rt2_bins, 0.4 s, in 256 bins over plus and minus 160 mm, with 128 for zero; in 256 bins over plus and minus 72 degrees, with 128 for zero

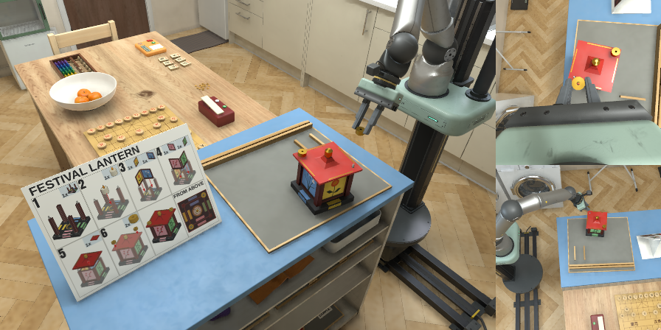R 642 174 254, 53 9 -85, 15 -99 -1, 24. Base. Camera 1401 706 858, -44 -62 -65, -82 58 1

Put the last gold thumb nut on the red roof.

0 144 142 98 127 128 131 255 128 128 128
